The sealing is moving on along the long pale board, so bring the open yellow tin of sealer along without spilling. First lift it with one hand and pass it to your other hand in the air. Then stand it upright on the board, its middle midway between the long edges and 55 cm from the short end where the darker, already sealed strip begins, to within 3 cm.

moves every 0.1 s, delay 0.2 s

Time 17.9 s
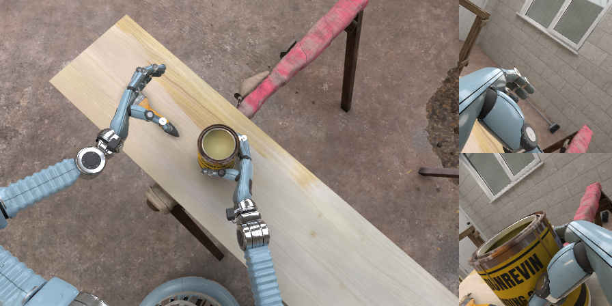C574 R501772326414532541543499590101t516536629i524654627m506654627r488654622l472651607e538755199 L470738352594531511512500401108t516491619i525329618m506329618r489329613l472333591e379702263

R500503499503500496500
R500504499
R501504499
R501503499
R501503499500500499500
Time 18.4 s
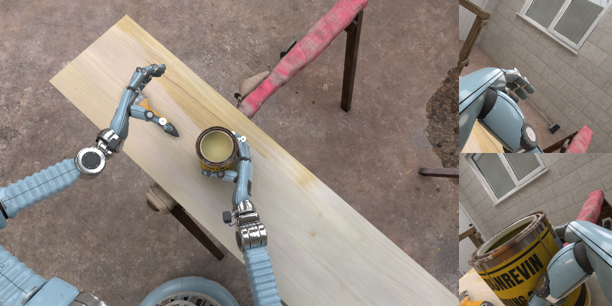C574 R501775326416534542543494590101t516536629i524654627m506654627r488654622l472651607e538754200 L470738352594531511512500401108t516491619i525329618m506329618r489329613l472333591e379702263

R500505499
R500507499t499518501m501490502r501493503
R500508499
R500499499500500500500
hold
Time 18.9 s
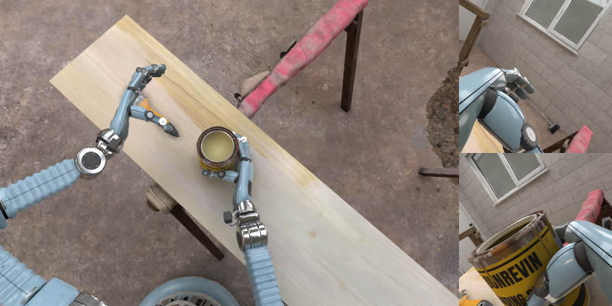C574 R501776326416534542542494590102t518535629i524654627m506653627r488653623l472650608e538754200 L470738352594531511512500401108t516491619i525329618m506329618r489329613l472333591e379702263

hold
R500500499t498519501i500483505r500494502l500501499
hold
hold
R500500498501500499500t498513501i500488504m500493501r501496501
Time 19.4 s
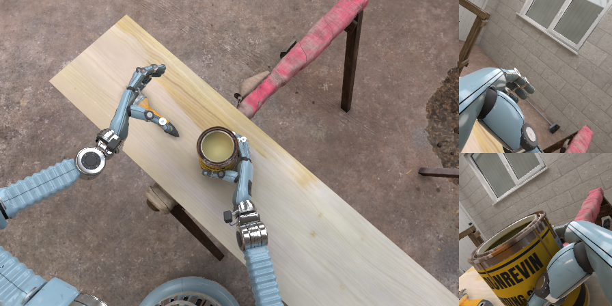C574 R501776326416535541542495590102t517535629i524654627m506653627r488653623l473650608e538754200 L470738352594531511512500401108t516491619i525329618m506329618r489329613l472333591e379702263

Rt500504500i500497501m500498500r500499500l500501500
R501500498t500500499i500501500m500501500r500501500l500501499
Rt500497498i500503499m500503499r500503500l500502498
Rt500493499i500505498m500506498r500506498l499504497
R502499499t500482495i500516490m500515491r500515492l500512489
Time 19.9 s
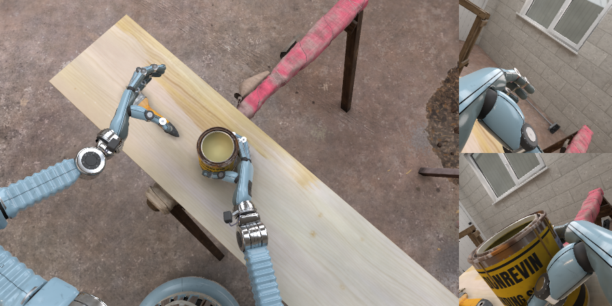C574 R501776326416535542542494590105t517534628i524656627m506655627r488655622l473651607e538754200 L470738352594531511512500401108t516491619i525329618m506329618r489329613l472333591e379702263

R502500499t500477492i501517489m500514491l500512489
R502500499t500483492i501510493r500510493
R505498497t499486493i500501499l499506493
R509496495l499505494
R518494492t499496497
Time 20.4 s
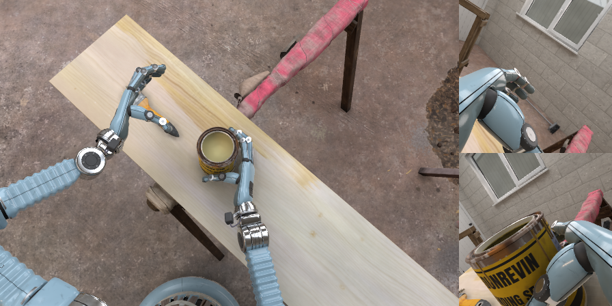C574 R503776325416535542542493590108t517513622i525672617m506671618r488670613l473663596e540754199 L470738352594531511512500401108t516491619i525329618m506329618r489329613l472333591e379702263

R525490489
R532487487
R536486486
R538484486r501500500e533489485
R538483487e534486486
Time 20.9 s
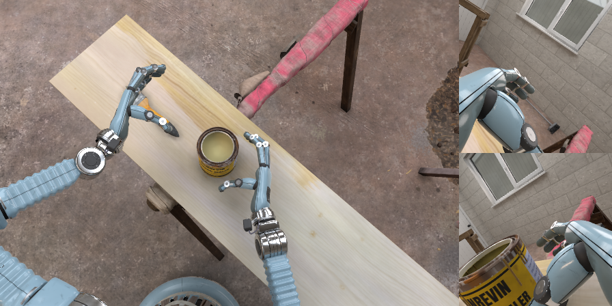C574 R517770319416535542543494590108t516509619i525670618m506671618r488671613l472665593e553752193 L470738352594531511512500401108t516491619i525329618m506329618r489329613l472333591e379702263

R537482487e537480488
R535483489e537476490
R527486492e528479494
R516491495e518486497
R507495498e509493499
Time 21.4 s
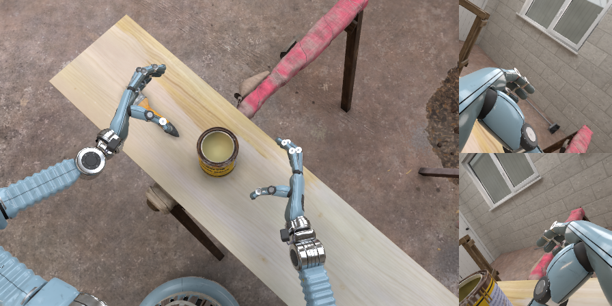C574 R536762313416535542543494590108t516509619i525670618m506671618r489671613l472665593e570743187 L470738352594531511512500401108t516491619i525329618m506329618r489329613l472333591e379702263

Re503497500
hold
hold
hold
hold
hold
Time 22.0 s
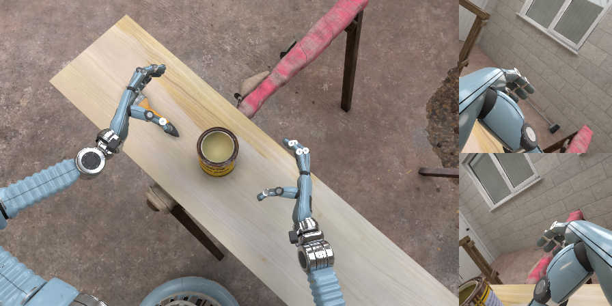C574 R538761313416535542542494590108t516509619i525670618m506671618r489671613l472665593e572741187 L470738352594531511512500401108t516491619i525329618m506329618r489329613l472333591e379702263

R500500501
hold
hold
hold
hold
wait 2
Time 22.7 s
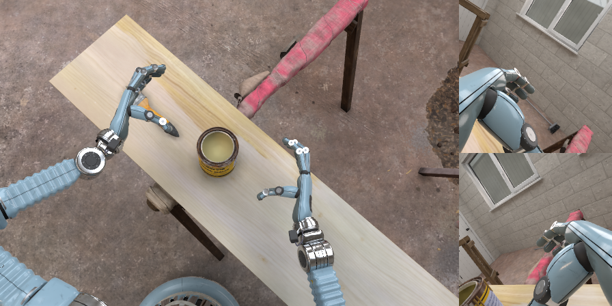C574 R538761313416535542542494590108t516509619i525670618m506671618r489671613l472665593e572741187 L470738352594531511512500401108t516491619i525329618m506329618r489329613l472333591e379702263

hold
hold
hold
hold
hold
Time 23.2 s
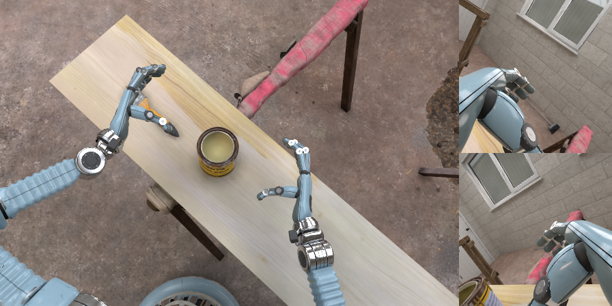C574 R538761313416535542542494590108t516509619i525670618m506671618r489671613l472665593e572741187 L470738352594531511512500401108t516491619i525329618m506329618r489329613l472333591e379702263

done
